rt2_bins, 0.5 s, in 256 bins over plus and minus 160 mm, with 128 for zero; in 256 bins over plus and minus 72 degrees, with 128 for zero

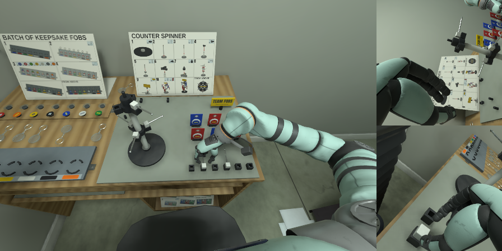R 310 -115 66, -20 3 -98, 13 99 0, 14, tips 13 20 105, 13 58 105, 5 36 62. L 331 365 311, 56 -20 -80, -30 85 -43, 14, tips 12 -26 105, 20 -53 106, 6 -53 105. Base. Head -10 48. Camera 109 -13 551, 60 -12 -79, -18 -98 1

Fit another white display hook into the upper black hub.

0 125 128 111 128 128 128 212 128 128 128 128 128 128 128 128 128 128 128 128 128 128 128 209 128 128 128 128 128 128 128 128 128 128 128 128 128 128
